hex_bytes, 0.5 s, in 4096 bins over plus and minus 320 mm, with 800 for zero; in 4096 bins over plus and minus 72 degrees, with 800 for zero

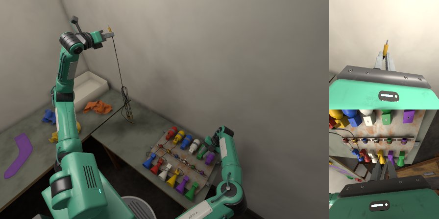R 256 951 451, -49 85 -20, 78 32 -54, 22. L -273 371 827, 57 17 80, 78 -42 -47, 10. Base. Camera 1145, 1 76 66, 100 -1 0

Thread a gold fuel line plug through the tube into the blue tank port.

8007FA800800800800CCF8097F27FF800800800FFF800800800
